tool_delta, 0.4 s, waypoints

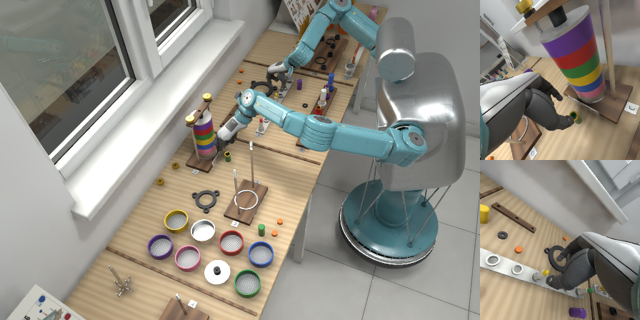R 95 1071 1303, 0 100 0, -76 0 64, 24, tips 15 19 125, 15 74 126, 7 44 74. L -111 1085 993, -11 99 13, 77 0 64, 25, tips 15 -19 124, 15 -75 125, 6 -43 74. Base. Camera 1177, -4 76 64, 100 5 0

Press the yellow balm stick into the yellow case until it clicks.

R501500527500500499491t500506500i500494500m500500500 L500500500500500500499t500500499i500500500m500500500 B500500500
